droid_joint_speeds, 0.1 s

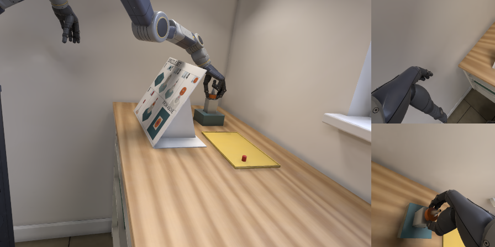R joints 4 53 -1 26 -35 -62 71, 675 -340 968, 0 0 -100, 47 -88 0, 27, tips 12 25 124, 24 67 125, 6 67 125, -10 43 56, -22 42 51. L joints 62 42 -93 131 10 -109 69, 386 200 1131, 0 -1 -100, -91 -42 0, 96, tips 15 12 123, 21 -106 124, 4 -106 125, -13 -107 122, -28 -104 102. Torso joints 789. Base. Camera -421 -699 1184, 88 38 -30, 43 -90 12

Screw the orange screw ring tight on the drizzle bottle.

[-0.08, 0.45, -0.02, -0.80, -0.19, -0.13, 0.85, 0.87, 0.013, 0.000, 0.000, 0.000, 0.000, 0.000, 0.000, 0.000, 0.000, 0.000, 0.000, 0.000, 0.000, 0.000, 0.000, 0.00, 0.00, 0.00, 0.00, 0.00, 0.00, 0.00, 0.00, 0.000, 0.000, 0.000, 0.000, 0.000, 0.000, 0.000, 0.000, 0.000, 0.000, 0.000, 0.000, 0.000, 0.000, 0.000, 0.000, 0.000, 0.000, 0.00]
